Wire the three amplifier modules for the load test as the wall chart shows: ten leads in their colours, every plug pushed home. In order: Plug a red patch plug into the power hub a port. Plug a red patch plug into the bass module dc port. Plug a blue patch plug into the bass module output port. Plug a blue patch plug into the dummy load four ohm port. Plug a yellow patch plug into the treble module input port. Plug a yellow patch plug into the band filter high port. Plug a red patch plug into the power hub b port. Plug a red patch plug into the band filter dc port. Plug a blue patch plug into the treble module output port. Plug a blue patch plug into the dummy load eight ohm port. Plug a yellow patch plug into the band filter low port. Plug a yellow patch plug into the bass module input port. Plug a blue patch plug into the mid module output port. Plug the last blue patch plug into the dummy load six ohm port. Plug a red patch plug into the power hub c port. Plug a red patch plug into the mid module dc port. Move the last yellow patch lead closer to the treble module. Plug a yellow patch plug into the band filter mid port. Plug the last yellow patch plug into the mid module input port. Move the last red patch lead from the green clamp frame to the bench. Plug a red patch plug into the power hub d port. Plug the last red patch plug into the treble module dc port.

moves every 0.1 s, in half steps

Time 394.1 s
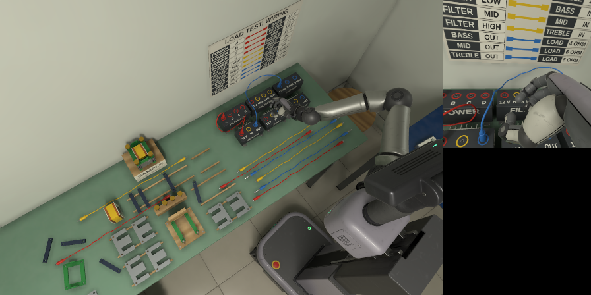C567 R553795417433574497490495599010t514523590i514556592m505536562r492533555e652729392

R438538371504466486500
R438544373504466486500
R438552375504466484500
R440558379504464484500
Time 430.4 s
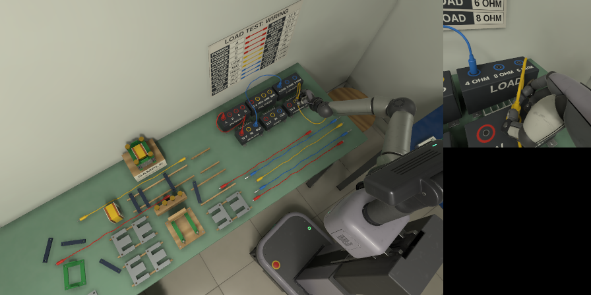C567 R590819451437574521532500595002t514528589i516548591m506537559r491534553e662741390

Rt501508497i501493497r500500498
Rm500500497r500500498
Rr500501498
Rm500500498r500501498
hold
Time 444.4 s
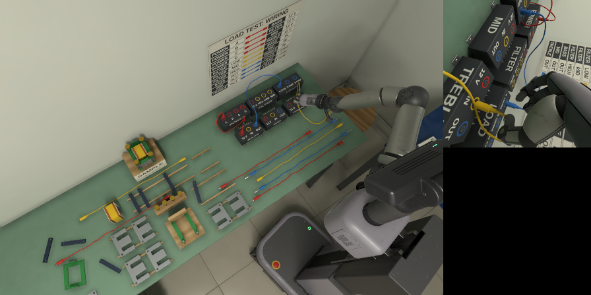C567 R593809444494569572400497494014t514521591i515558591m506536562r491534556e659720387

R500582522
R500566514
R500556506
R500544502500500500500
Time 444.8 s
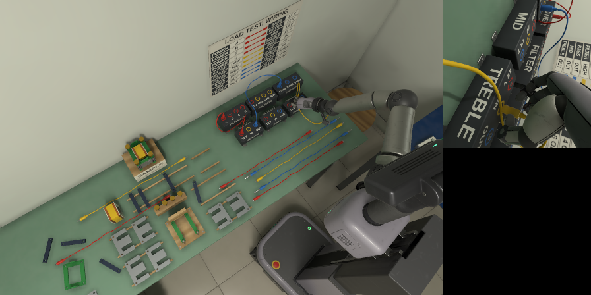C567 R593819447494569572400497494014t514521591i515558591m506536562r491534556e656730391

R500536498
R506522498
R514512498
R522504500
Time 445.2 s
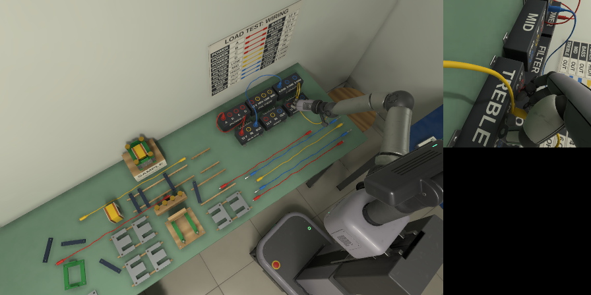C567 R594823447494569572400497494013t513522590i515558591m506536562r491534556e655733391

R528502500
R530502500t501498500
R530500500i499500500
R526492500
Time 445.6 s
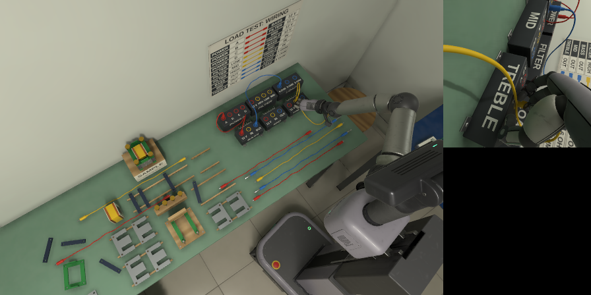C567 R598823447494569572400497494014t514521590i514559592m506536562r491534555e660734390

R518480498t502498501
R508466498t501498501
R500458496t500500501
R496466498t499501500
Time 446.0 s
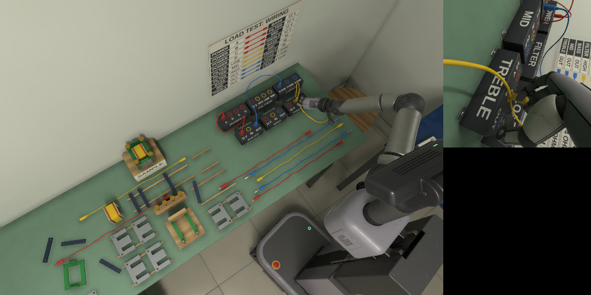C567 R600820447494569572400497494015t515520591i514558592m506536562r491534555e663732388

R496478498
hold
hold
hold
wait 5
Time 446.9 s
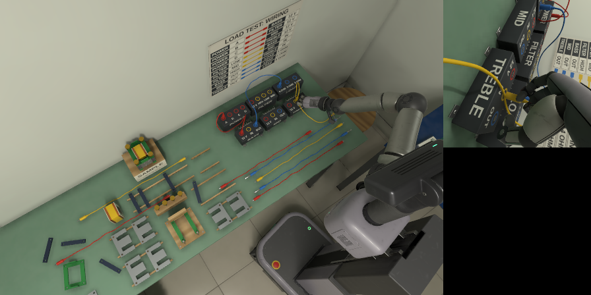C567 R599817447494569572400497494014t514521591i514558592m506536562r491534555e664730388

R498496498494510508500t500501499i500498499
R498496498486520516500t500507497i501493497m500500499r500500498
R496494500480528524500t500502500i500498500m499500500r501500500
R496494500478530528500t501508498i501493498m500500499r500500499
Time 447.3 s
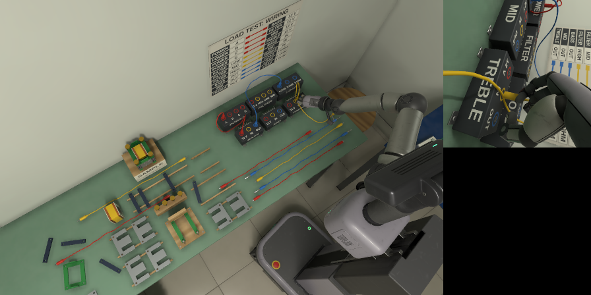C567 R599817447495574567401489504008t514524589i515554590m505536561r492534555e664731388

R496494500478532530500t501499502i500501502m500500501r500500501
R498494500476532530500t501502499i501496499m500501500r500500499
R498494502476534530500t500497501i500503501m500500501r500500501
R498496502476534530500i499502501
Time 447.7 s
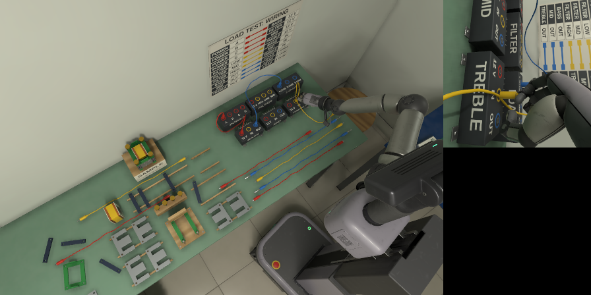C567 R599817447493580560405477521006t515526589i515552590m505537562r492534555e666732387

R496496502476534532500
R496494502478534532500
R498496500476532532500
R498496500476532530500e512516496
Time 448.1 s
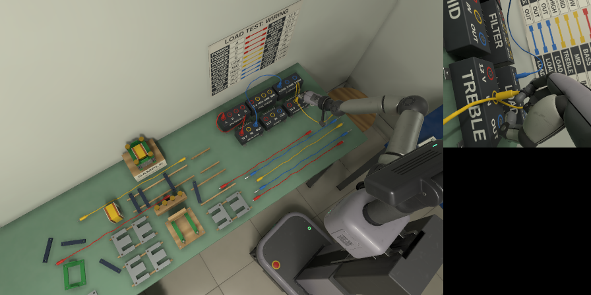C567 R598816448488586549417464543009t515524590i515554592m505536562r492534556e667734387

R498496500476532530500
R498494502476534530500
R498496502476534530500
R498496502476534530500
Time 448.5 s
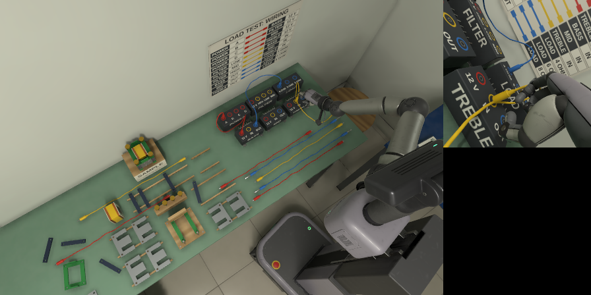C567 R598816448482590540433459562009t515524590i515554592m505536562r492534556e668735387

R498496502478534530500
R498496500478534530500
R500496500476534530500
R500496500476532530500
